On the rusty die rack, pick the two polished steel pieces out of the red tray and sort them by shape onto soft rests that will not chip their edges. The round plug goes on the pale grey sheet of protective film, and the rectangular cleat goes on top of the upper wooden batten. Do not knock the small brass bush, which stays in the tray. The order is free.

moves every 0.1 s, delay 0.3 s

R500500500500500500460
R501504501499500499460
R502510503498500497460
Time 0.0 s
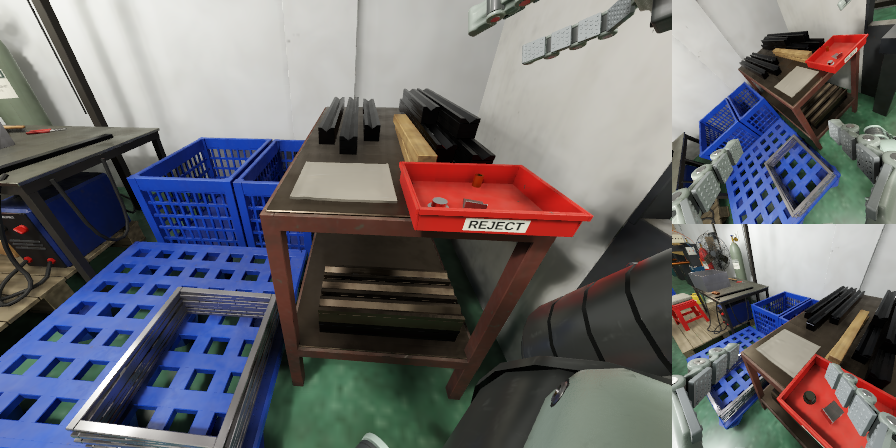C534 R549498342444541573583522551116e626544278 L423487282536552577579527445116e371524194

R505519506497501495500
R507528509495501493460
R509535511493501491460
R510541513492502489463e501499490
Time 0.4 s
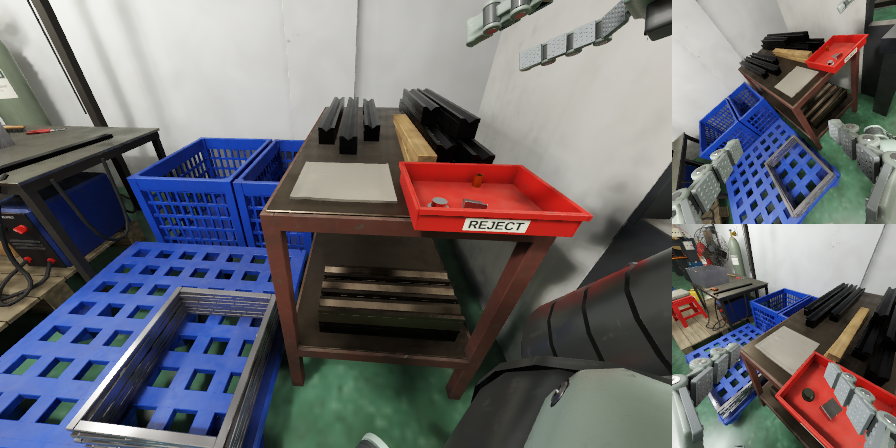C534 R550500344446544572584520551111e626543279 L423486284536552577579527445116e371522196

R511544514492502488500e501499491
R511545514492502488500e501496491
R511545514491502489500e502493491
R510545514492502489500e501491495
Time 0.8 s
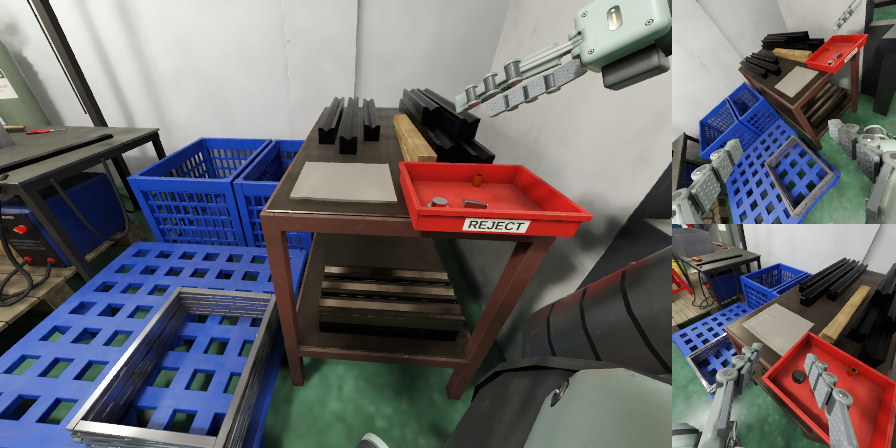C534 R554516350455558567587513547057e626544274 L423486284536552577579527445116e371522196

R508542514493502490500e501491499
R505538513494501492500e501492501
R502530512496501494500
R499520509
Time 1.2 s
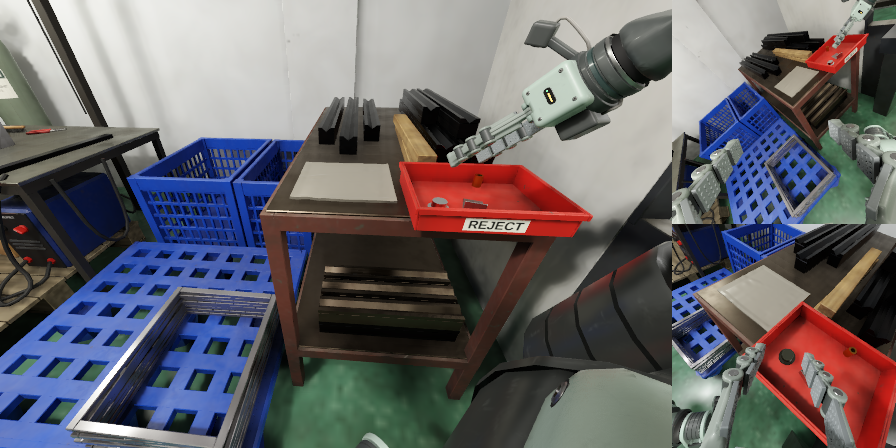C534 R558537356467573560590504544056e627542270 L423486284536552577579527445116e371522196

R498510505
R500503502
R500501500
hold
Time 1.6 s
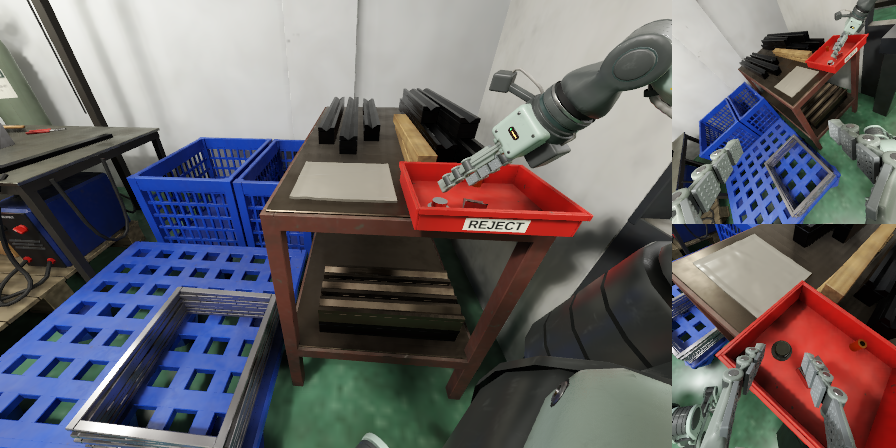C534 R559550359473578557590500543056e627540269 L423487282536552577579527445116e371524194

hold
R499504502
R497511505
R495517508
R495520509
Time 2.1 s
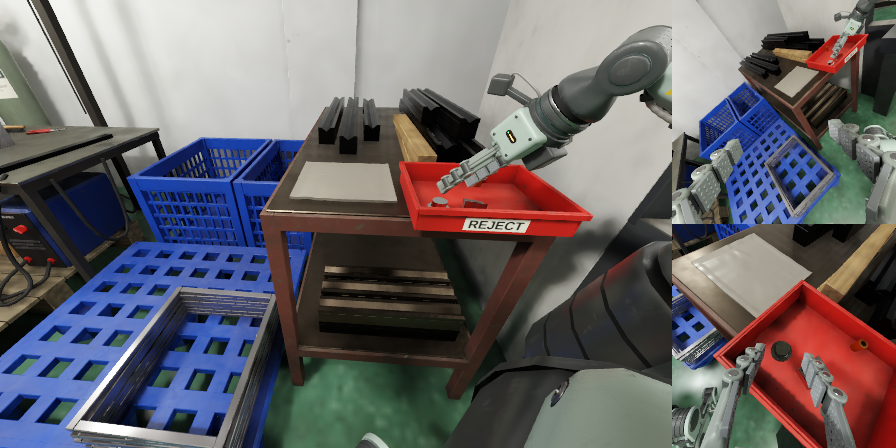C534 R559549361473578557590500543056e627539270 L423486284536552577579527445116e371522196

R495520509e500502503
R496519509e499503505
R497515508
R498511505
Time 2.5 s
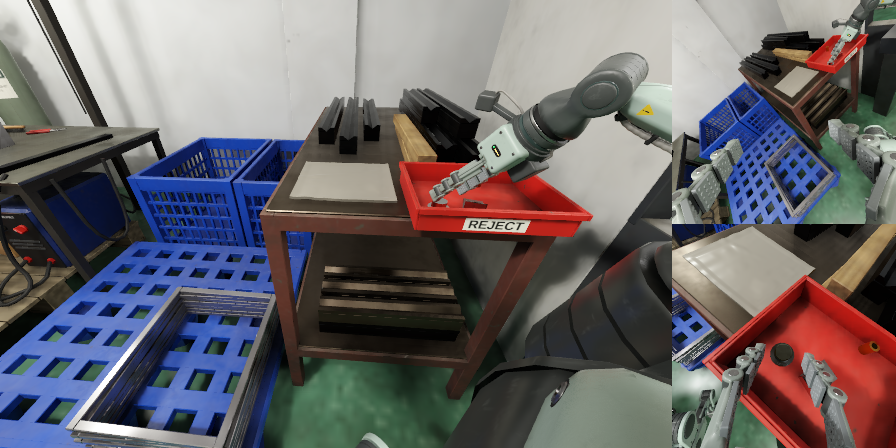C534 R557555364473578557590500543056e627538271 L423486284536552577579527445116e371522196

R499506502
hold
R500502500
hold
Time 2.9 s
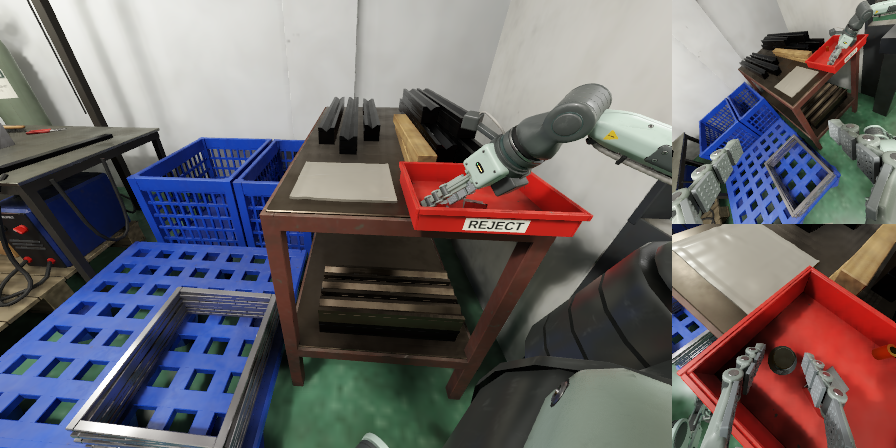C534 R556562367473578557590500543056e627538272 L423486284536552577579527445116e371522196

hold
hold
R500501500500500500476
R500500500
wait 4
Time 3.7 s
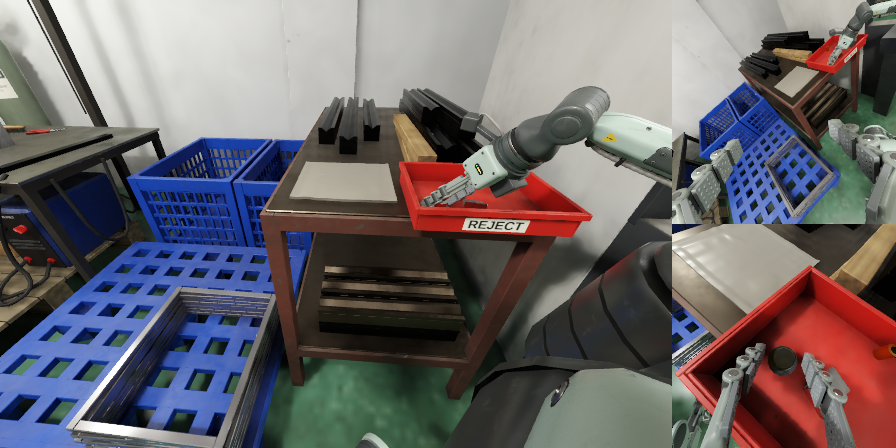C534 R555562367473578557590500543055e627538272 L423486284536552577579527445116e371522196

hold
hold
hold
R500496499
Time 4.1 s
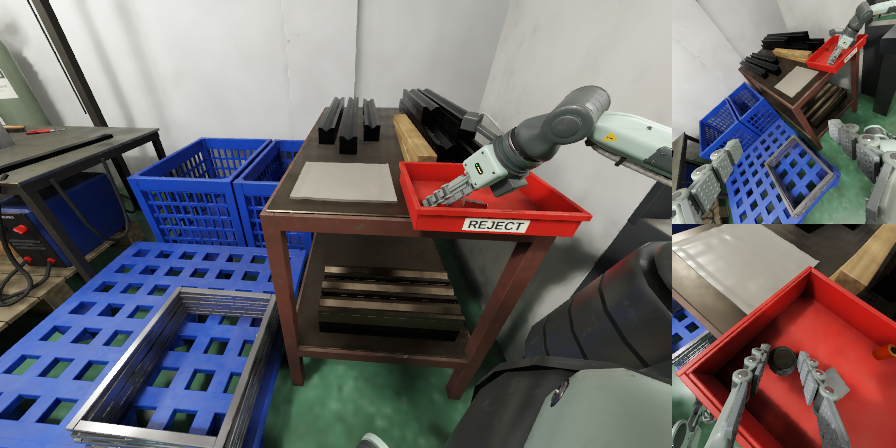C534 R555564366473577557590500543042e627540271 L423487282536552577579527445116e371524195

R501488497
R502475494
R504464493e499499508
R496464500e497496523
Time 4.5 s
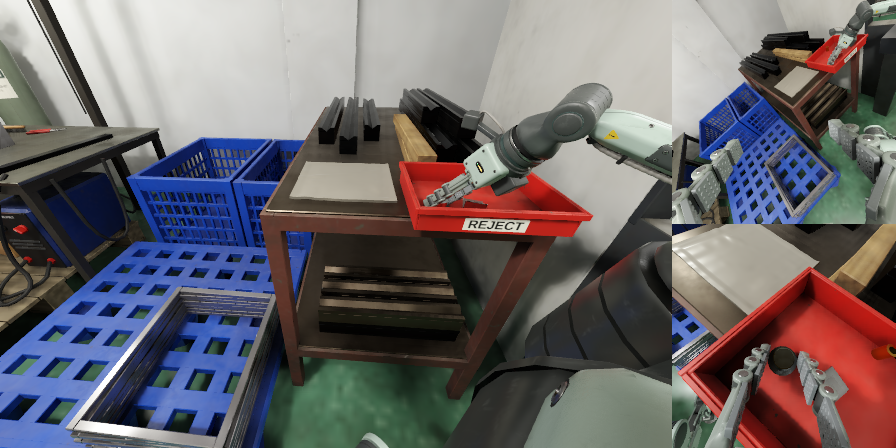C534 R556561367473578557590500543042e627538272 L423486284536552577579527445116e371522196

R482470512
R470481523500501500500
R465494530
R463502533
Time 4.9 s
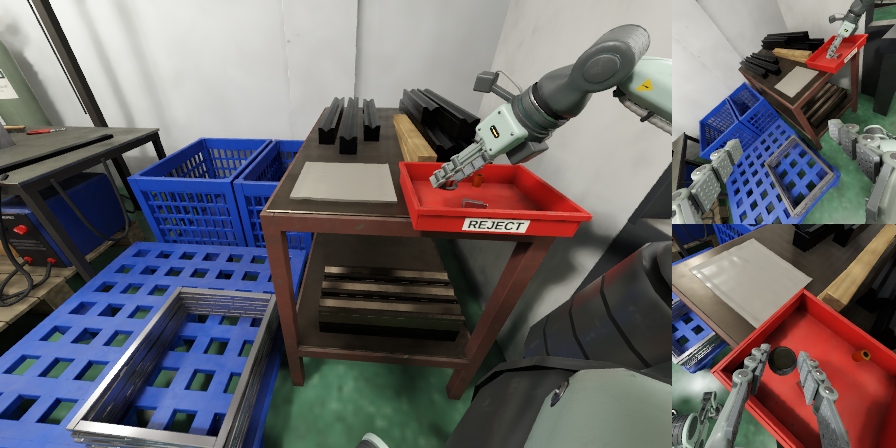C534 R554547366473578557590500543042e627537277 L423486284536552577579527445116e371522196

R462504533501501500500
R461504533
R461505534
R462507533501501501500
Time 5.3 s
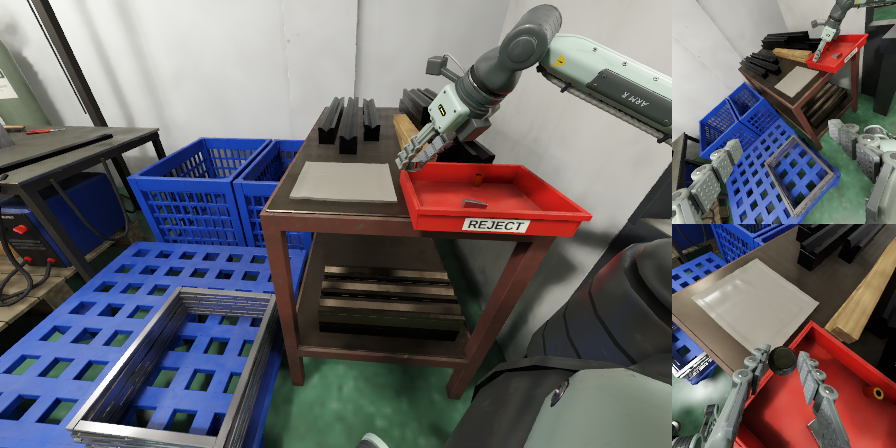C534 R539544379474578557591500542042e622530299 L423486284536552577579527445116e371522196

R463511533
R469518529
R476526522
R484526514
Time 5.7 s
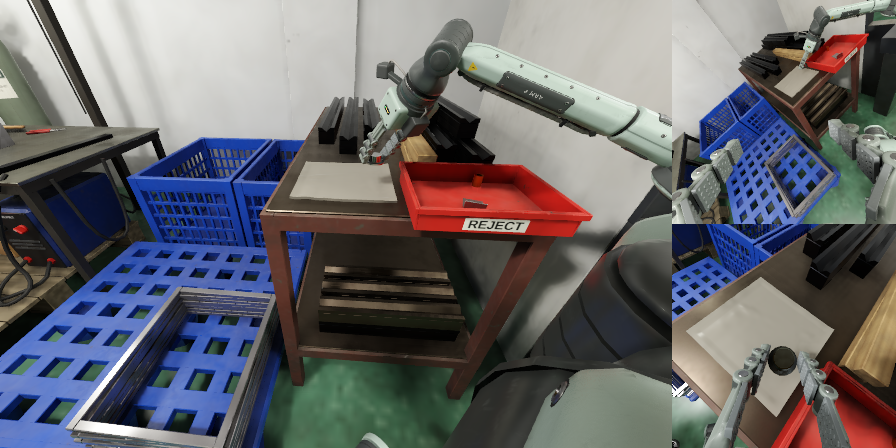C534 R522547394475578557592500540042e610527319 L423486284536552577579527445116e371522196

R492521508
R498513503
hold
R501501500
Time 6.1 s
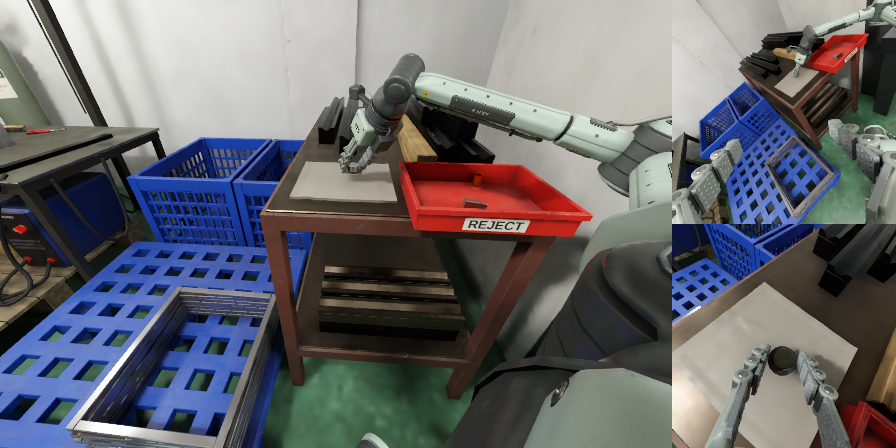C534 R512559401475578557592500540042e601529328 L423487282536552577579527445116e371524194

hold
hold
R500503500
R500508500500501500514
R500508500
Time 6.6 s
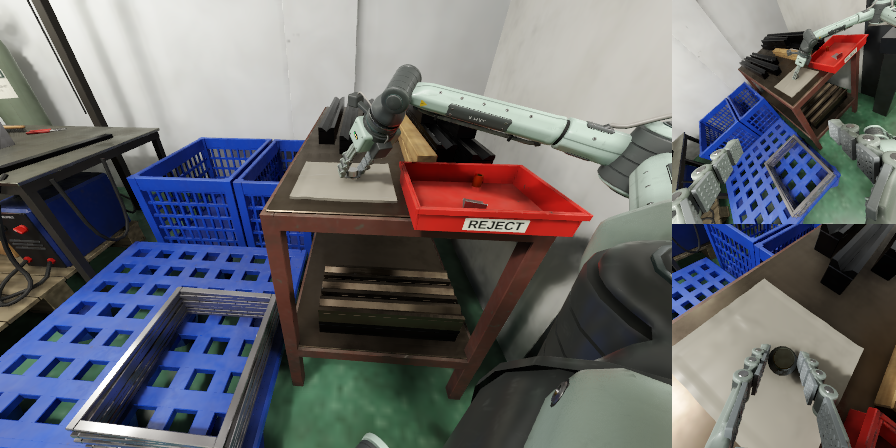C534 R512561402474578558592500540042e602530327 L423487282536552577579527445116e371524194

R500503500500500500500
hold
hold
R501495498
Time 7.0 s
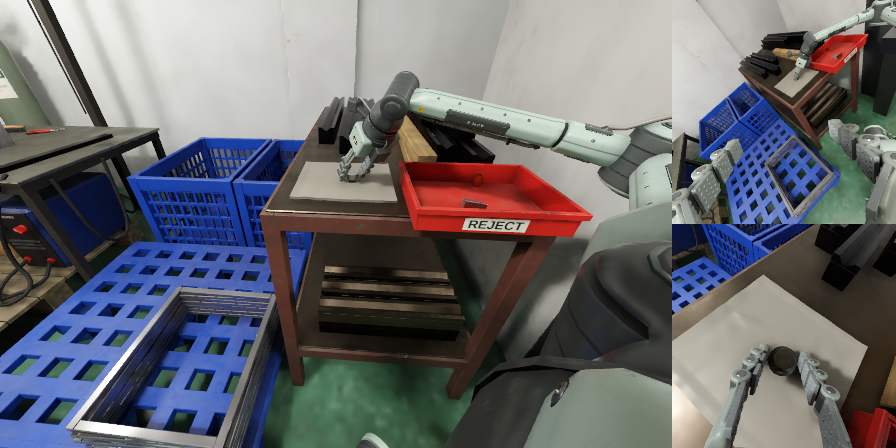C534 R512562403475578558592500539049e602528328 L423486284536552577579527445116e371522196

R502486495
R506476489500501500500
R512469483500503500500
R521470477499507500500
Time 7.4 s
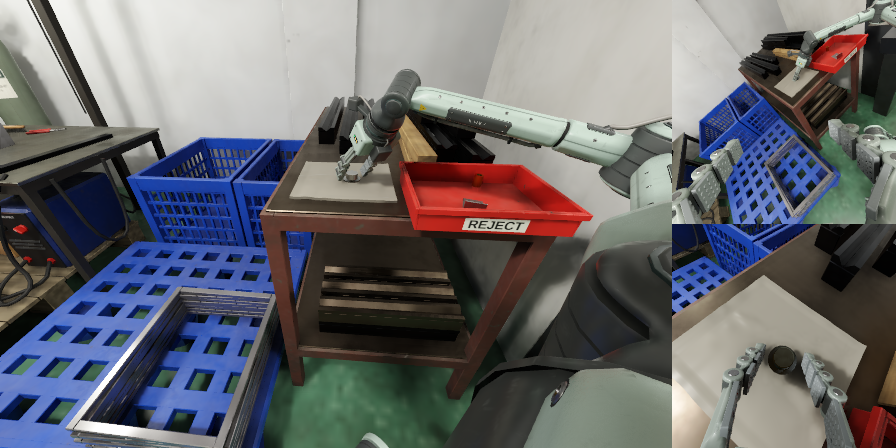C534 R512562401475578558592500540056e602530327 L423487282536552577579527445116e371524194

R529478471499512500497
R536487468499515500500
R539493467498517499500e517503479 Le499500500
R540496467498518499500e515505479
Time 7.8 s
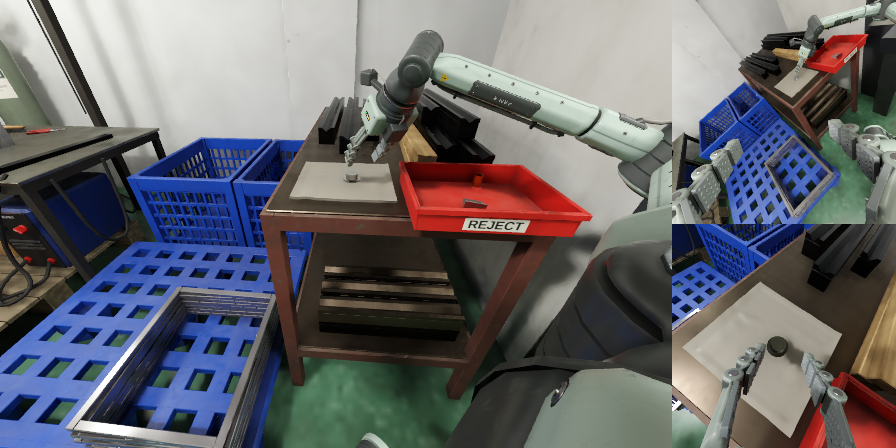C534 R519550393479578559595501533056e605528324 L423487282536552577579527445116e371524195

R540497467498518500497e515505478
R541497467498518500500
R541497467498518499500
R541497467498519499500
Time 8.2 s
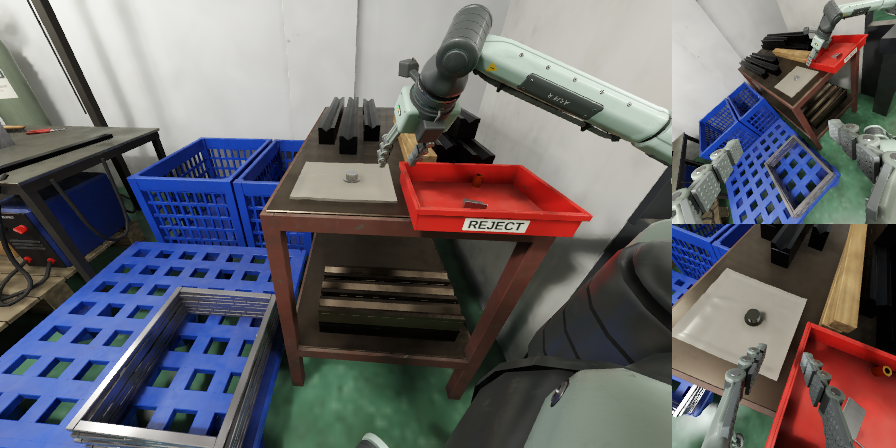C534 R536546378495579562600501508053e613529314 L423487282536552577579527445116e371524195

R540498467498519500500e514497471
R539502470498518500500e515490463 Le500499497
R538506474498516500500e514485457
R529509484498512499500e510484463 Le499502502
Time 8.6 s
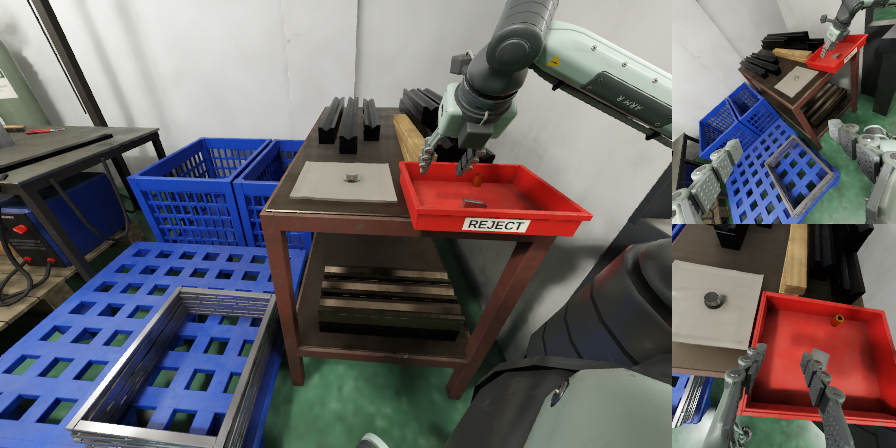C534 R554543365511580560598501481053e619529304 L423486284536552577579527445116e371522196

R516512496499506499500e506483474
R506511502e502488487
R502504502
hold
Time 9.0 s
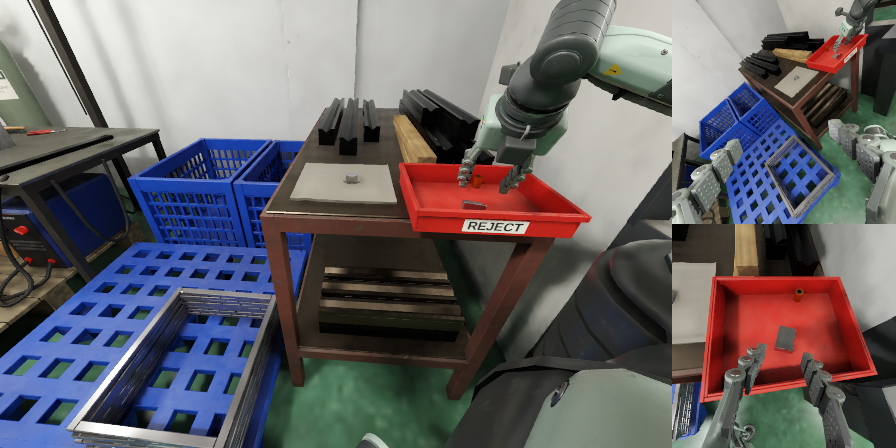C534 R568547355523581555592500461053e625525286 L423487284536552577579527445116e371523196

hold
R500509505
R501517509
R503521511
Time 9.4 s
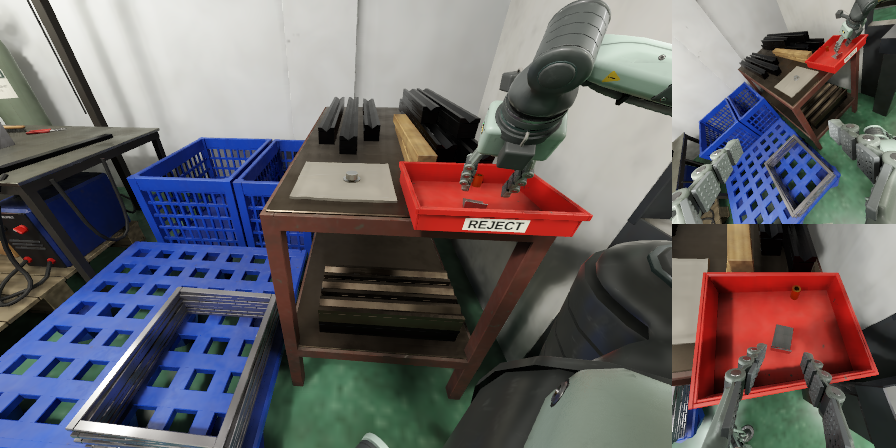C534 R569548356523581554592500461053e626521283 L423486284536552577579527445116e371522196

R504522511
R503519509
R502513506
R501507503
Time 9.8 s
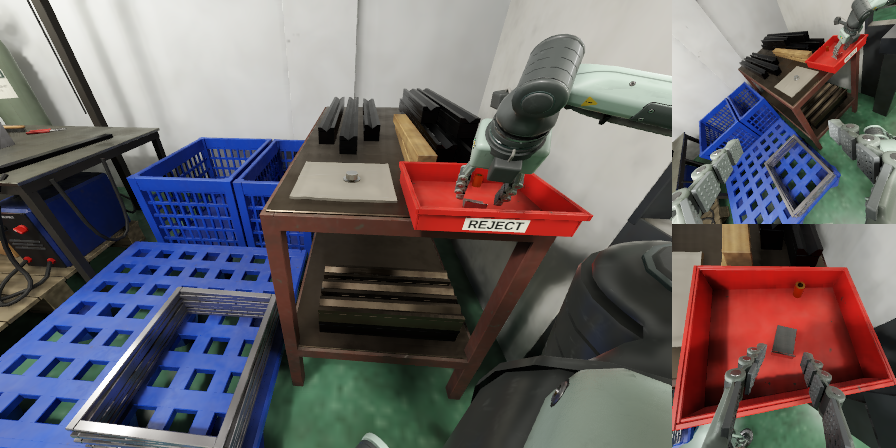C534 R569556360524581554592499461053e626520282 L423486284536552577579527445116e371522196

hold
hold
hold
R500499500500500500475
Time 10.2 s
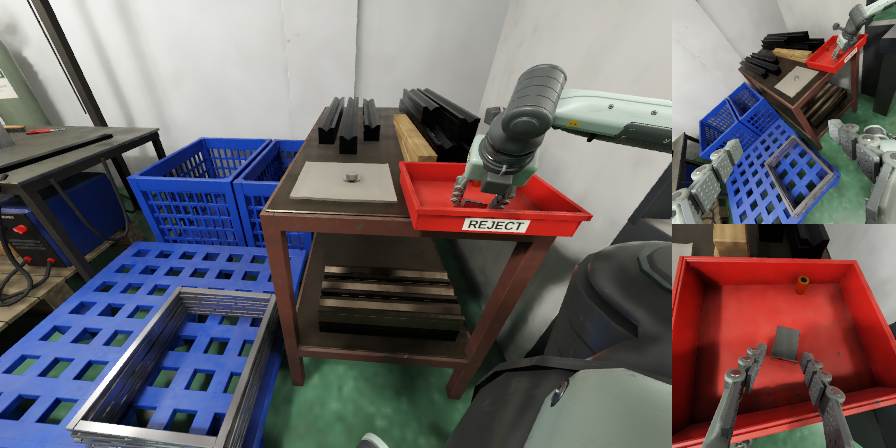C534 R570561362524581554592500461053e626519282 L423486284536552577579527445116e371523196

hold
R500500500
hold
hold
hold
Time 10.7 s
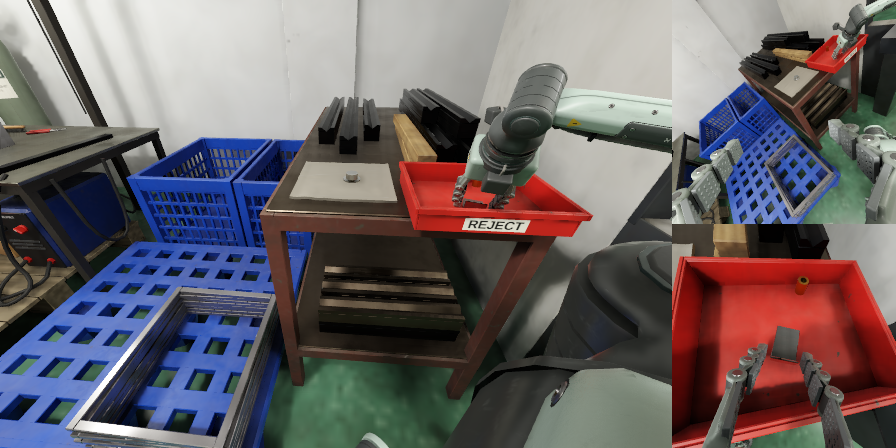C534 R570560362523581554592500461046e626519282 L423486284536552577579527445116e371522196

hold
hold
R500496499
R499488497
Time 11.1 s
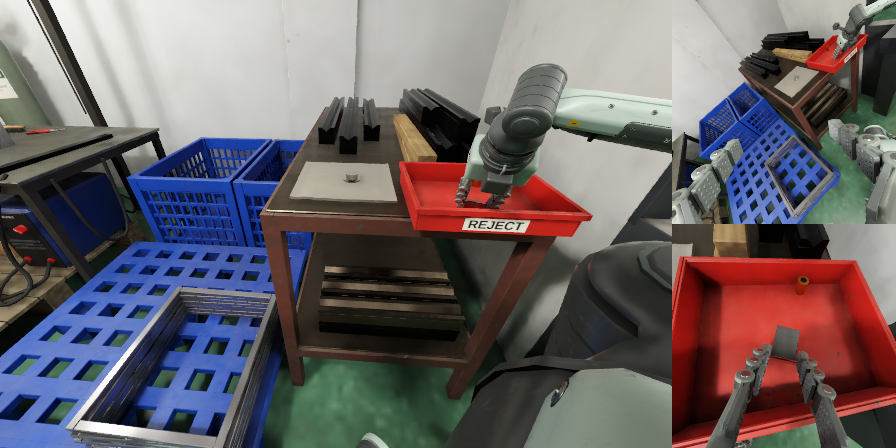C534 R570562361523581554592500461038e626521281 L423487282536552577579527445116e371524195

R498477495
R496467493e499506510
R495464502500499500500
R494467519500497500500
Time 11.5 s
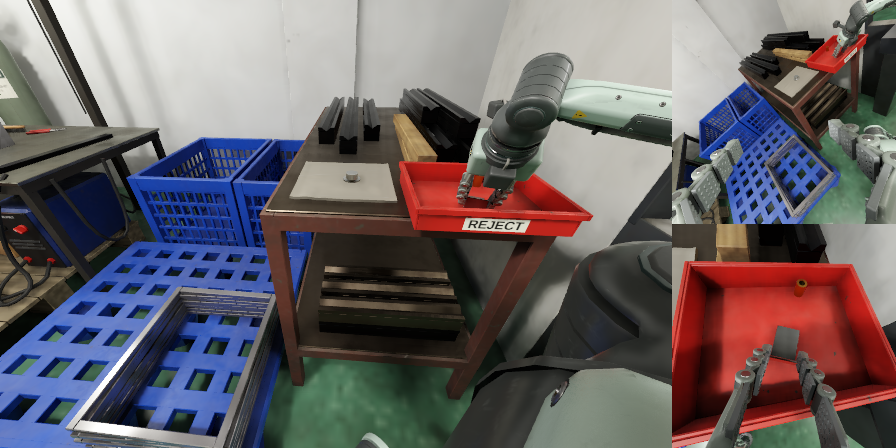C534 R570557361523581554592500461038e626519282 L423486284536552577579527445116e371523196

R493477534500495500500
R493488544500493500500
R494495549501493500500
R494497550502493500500
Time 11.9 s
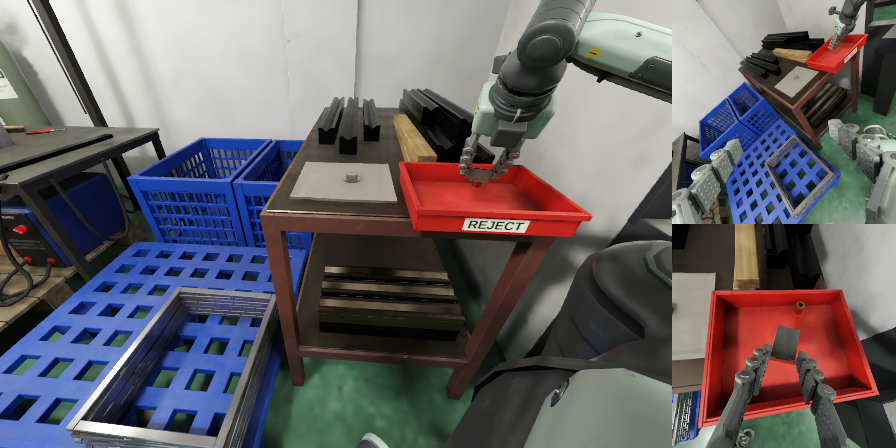C534 R568542366521581554593500464038e624521290 L423486284536552577579527445116e371523196

R494497549501493500500
R494496550501492500500
R494496550502492499500
R494496550502493499500
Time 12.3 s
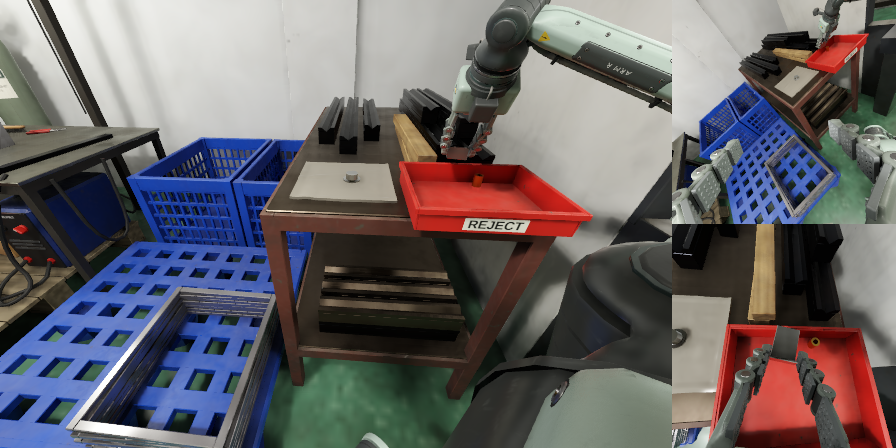C534 R565540387515582556596500474038e619521303 L423486284536552577579527445116e371523196

R494497550502493500500
R495498550502493500500
R495503547501494500500
R495509542501495499500
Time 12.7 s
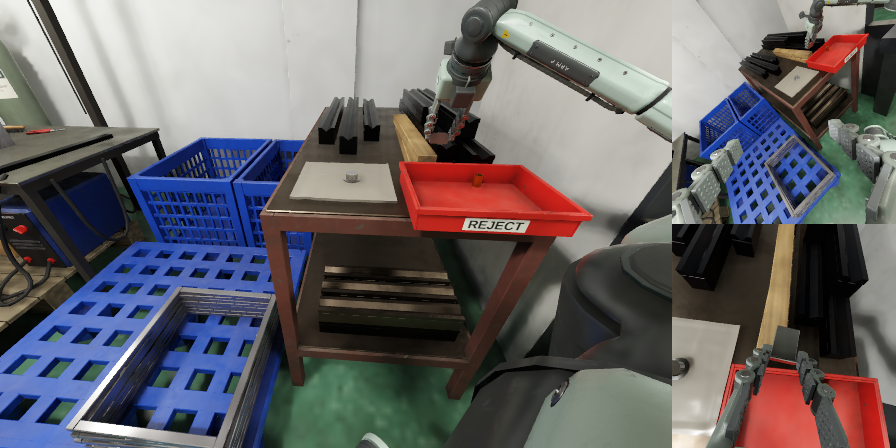C534 R562538409509582557599500485038e612523317 L423486284536552577579527445116e371523196

R496513532502497499500
R498514518
R500511508
R501505503
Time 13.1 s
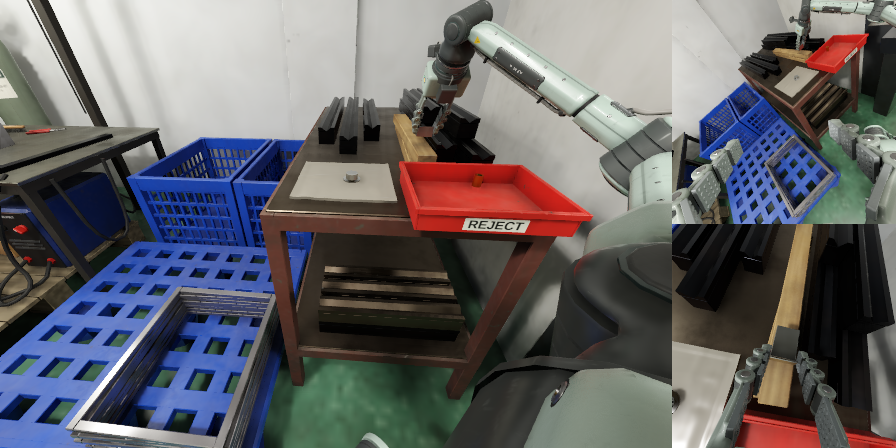C534 R560542427504582557600500493038e601529327 L423487282536552577579527445116e371524195

hold
R500500500
hold
R500502500
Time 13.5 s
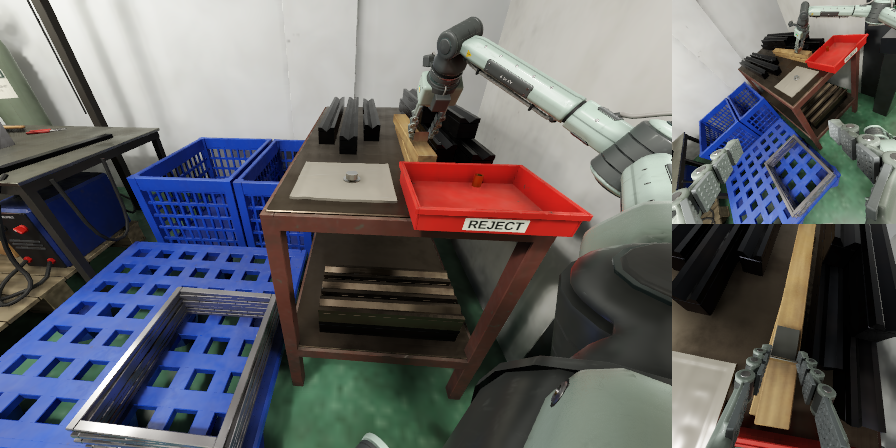C534 R560544431504581559600500493038e600529330 L423486284536552577579527445116e371523196

R500507500
R500508500500500500516
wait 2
R500501500
hold
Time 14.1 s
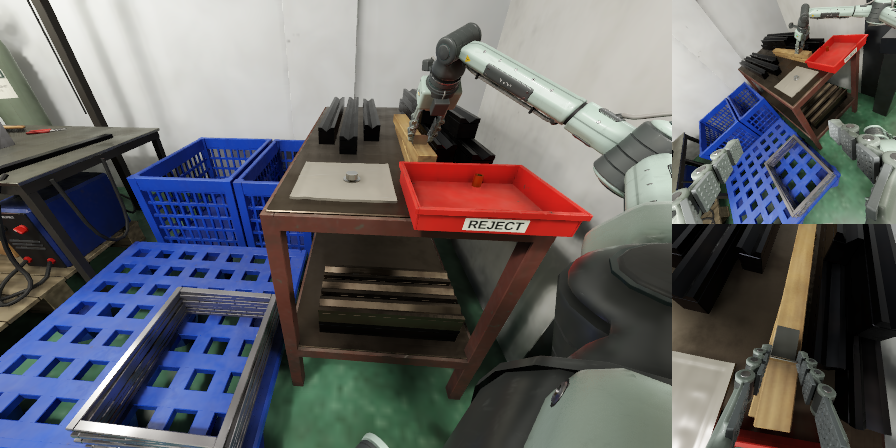C534 R560546431504581559600500493038e601528329 L423486284536552577579527445116e371523196

hold
R500495498
R500488495
R499478489500500500515
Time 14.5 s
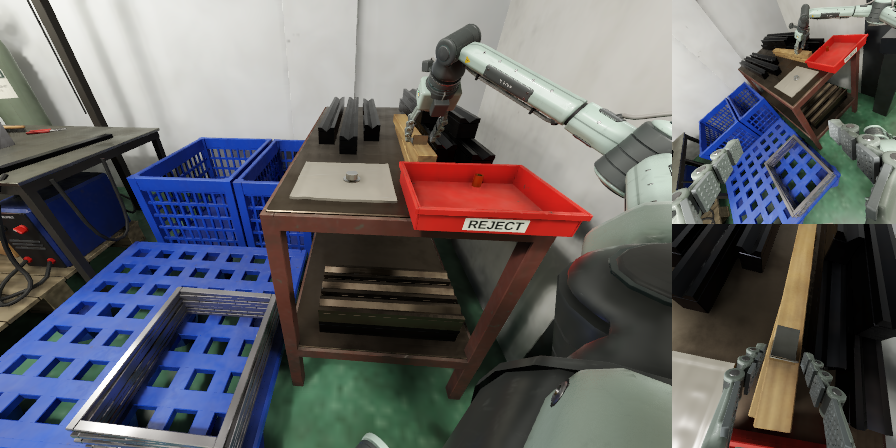C534 R560547431504581559600500493054e601528329 L423486284536552577579527445116e371523196

R499469483
R499464476
R498463471
R498467470
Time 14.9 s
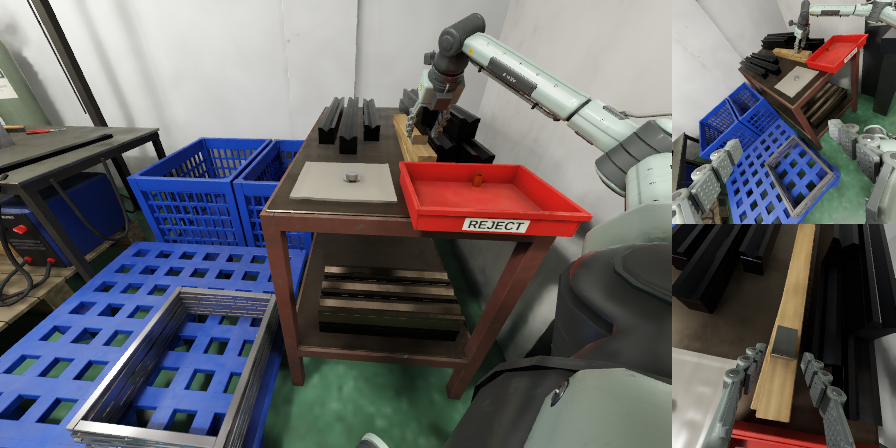C534 R560542429504581559600500494054e601528329 L423486284536552577579527445116e371523196

R499473471
R499480477
R499486485
R499493492
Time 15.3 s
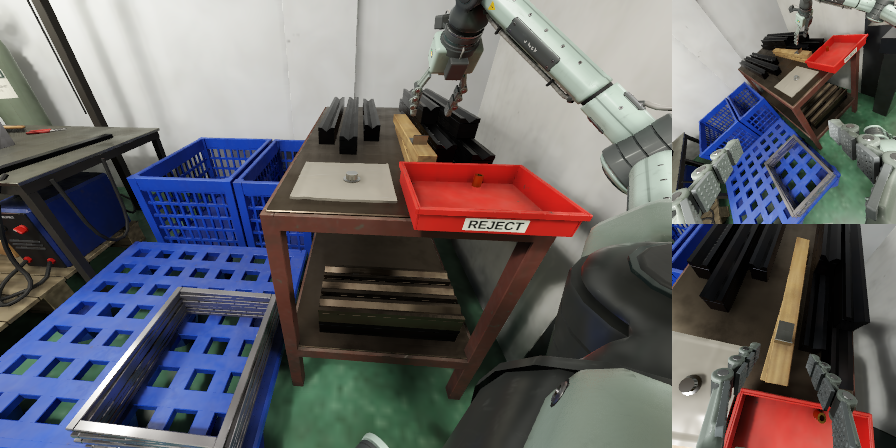C534 R559527416504581559600500494069e601528328 L423487282536552577579527445116e371524195

hold
hold
R500500500
hold
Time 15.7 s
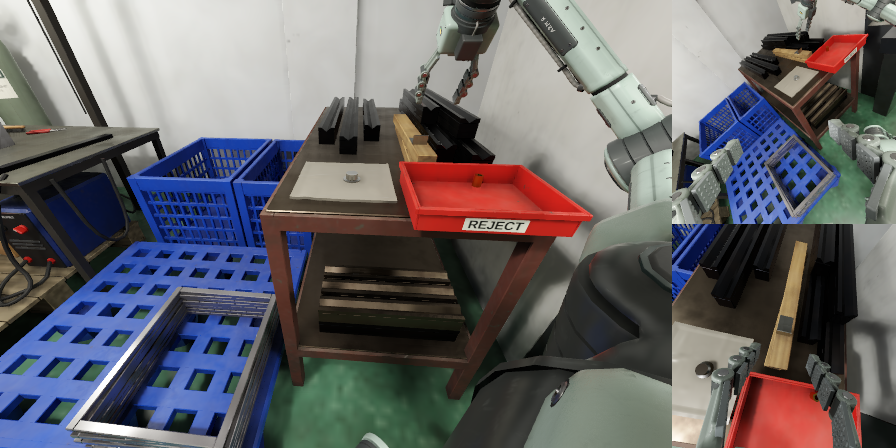C534 R558521408504581559600500494069e601528327 L423487282536552577579527445116e371524195

hold
hold
hold
hold
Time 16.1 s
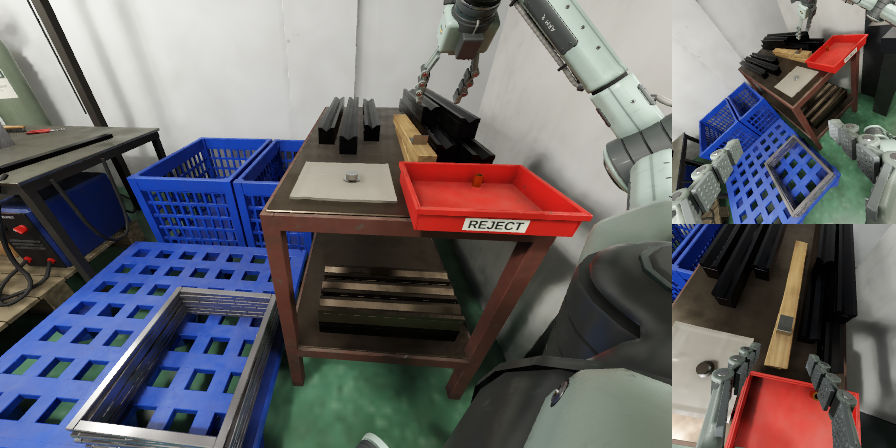C534 R559519409504581559600500493069e601526329 L423486284536552577579527445116e371523196

hold
hold
hold
hold
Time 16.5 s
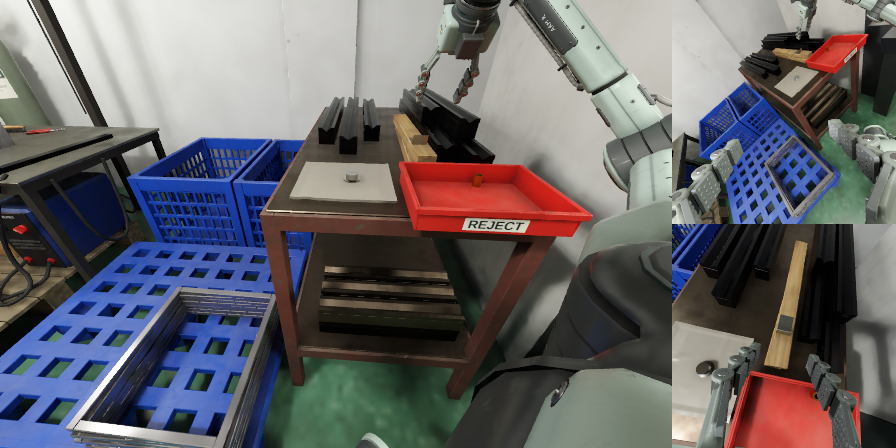C534 R559519409504581559600500493069e601526329 L423486284536552577579527445116e371523196

done
